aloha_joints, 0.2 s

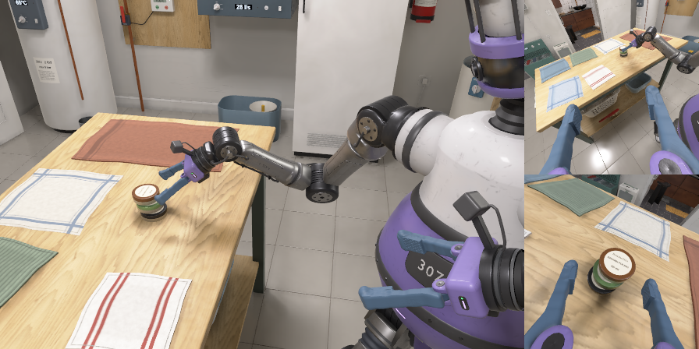R joints -5 32 36 115 -155 70 10, 452 -617 84, 73 -40 -56, -48 -88 0, 100. L joints 56 28 -20 126 -94 85 8, 409 68 329, 25 -86 -45, -94 -32 9, 100. Torso joints 187. Camera 770 301 730, -48 -69 -55, -82 57 0
[0.969, 0.488, -0.348, 2.201, -1.640, 1.485, 0.138, 1.00, -0.084, 0.560, 0.630, 2.000, -2.706, 1.220, 0.181, 1.00, 0.187]

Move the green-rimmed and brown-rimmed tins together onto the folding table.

[0.969, 0.488, -0.348, 2.201, -1.640, 1.485, 0.138, 1.00, -0.049, 0.563, 0.586, 1.899, -2.721, 1.152, 0.166, 1.00, 0.187]
